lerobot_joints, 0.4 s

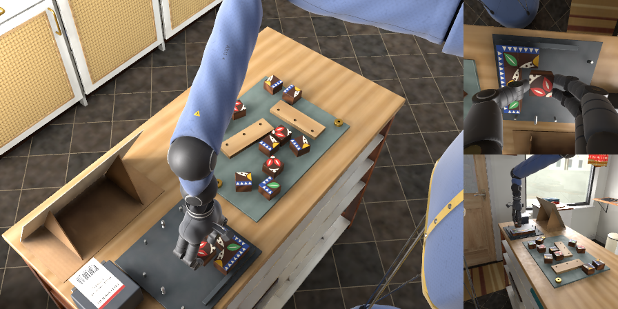R joints 90 11 -111 105 -70 -6 115, 628 92 90, 0 1 -100, 37 93 1, 39, tips 0 -31 176, 15 31 178, -15 31 178. Torso joints 844. Base. Camera 396 609 1189, 18 -58 -79, -95 -31 1
{"j1.pos": 90.1, "j2.pos": 11.1, "j3.pos": -110.5, "j4.pos": 105.2, "j5.pos": -69.9, "j6.pos": -5.6, "j7.pos": 115.1, "grip.pos": 26, "thumb_x.pos": 0.0, "thumb_y.pos": -31.0, "thumb_z.pos": 176.0, "index_x.pos": 15.2, "index_y.pos": 31.0, "index_z.pos": 177.7, "middle_x.pos": -15.2, "middle_y.pos": 30.7, "middle_z.pos": 177.7, "t1.pos": 844.5, "forward.pos": 0.0, "left.pos": 0.0, "turn_left.pos": 0.0}

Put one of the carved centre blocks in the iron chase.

{"j1.pos": 88.0, "j2.pos": 10.7, "j3.pos": -111.5, "j4.pos": 103.5, "j5.pos": -68.9, "j6.pos": -7.3, "j7.pos": 113.7, "grip.pos": 16, "thumb_x.pos": 0.0, "thumb_y.pos": -17.0, "thumb_z.pos": 172.0, "index_x.pos": 15.2, "index_y.pos": 20.1, "index_z.pos": 174.7, "middle_x.pos": -15.2, "middle_y.pos": 18.7, "middle_z.pos": 174.7, "t1.pos": 844.5, "forward.pos": 0.0, "left.pos": 0.0, "turn_left.pos": 0.0}
